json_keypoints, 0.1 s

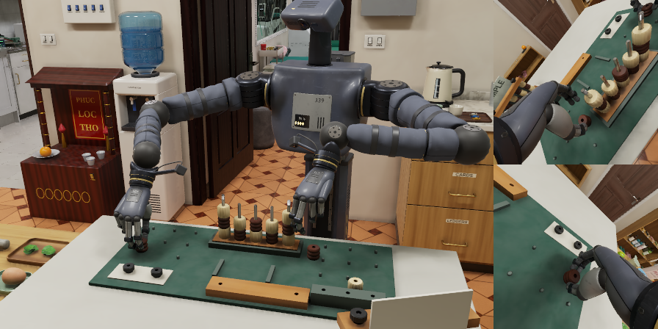R 651 -272 37, 0 0 -100, 98 20 0, 25, tips 15 26 125, 24 66 125, 7 66 126, -10 42 56, -22 42 51. L 506 118 98, 0 0 -100, -98 19 0, 48, tips 15 -15 124, 24 -78 125, 6 -78 126, -10 -40 63, -21 -39 58. Base. Camera 1493 432 630, -85 -40 -35, -43 90 -2
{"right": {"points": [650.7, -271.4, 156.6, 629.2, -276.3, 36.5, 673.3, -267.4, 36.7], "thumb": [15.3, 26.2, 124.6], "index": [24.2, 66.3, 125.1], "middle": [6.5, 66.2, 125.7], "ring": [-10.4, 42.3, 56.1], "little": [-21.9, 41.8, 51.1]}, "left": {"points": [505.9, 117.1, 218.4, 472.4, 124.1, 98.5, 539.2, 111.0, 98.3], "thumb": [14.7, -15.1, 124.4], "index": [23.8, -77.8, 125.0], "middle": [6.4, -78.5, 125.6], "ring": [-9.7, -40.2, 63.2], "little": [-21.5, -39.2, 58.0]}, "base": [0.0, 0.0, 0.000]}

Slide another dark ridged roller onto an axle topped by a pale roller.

{"right": {"points": [650.6, -272.2, 156.3, 636.2, -275.5, 36.3, 666.0, -269.6, 36.4], "thumb": [16.3, 39.2, 121.6], "index": [23.0, 61.4, 123.7], "middle": [6.3, 59.2, 123.5], "ring": [-10.7, 42.5, 55.8], "little": [-21.5, 41.7, 51.0]}, "left": {"points": [509.4, 135.6, 196.3, 476.7, 145.7, 76.3, 541.8, 126.4, 76.2], "thumb": [14.7, -15.0, 124.4], "index": [23.7, -77.8, 124.9], "middle": [6.3, -78.9, 125.6], "ring": [-9.8, -40.4, 64.6], "little": [-21.3, -39.5, 59.5]}, "base": [0.1, 0.0, 0.000]}
